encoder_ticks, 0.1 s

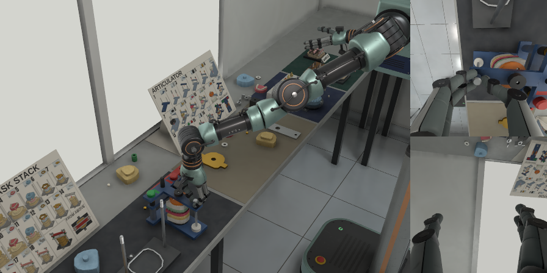R joints -30 9 138 0 -32 -89, 474 -244 1135, 97 4 -25, -7 99 -12, 126, tips 0 -75 146, 12 74 147, -12 74 147. L joints 44 50 17 34 -78 128, 414 715 950, -3 -2 -100, 100 -7 -3, 5, tips 0 12 145, 12 -11 146, -12 -10 146. Torso joints 867. Base. Camera -253 1606 2019, 46 -66 -59, -82 -58 0
1705,2147,3616,2043,1687,1036,126,0,-75,146,12,74,147,-12,74,147,2545,2612,2243,2434,1163,3503,5,0,12,145,12,-11,146,-12,-10,146,867,0,0,2048

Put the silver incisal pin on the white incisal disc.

1706,2146,3616,2043,1687,1034,126,0,-75,146,12,74,147,-12,74,147,2546,2611,2240,2433,1165,3501,8,0,14,145,12,-13,146,-12,-12,146,867,0,0,2048
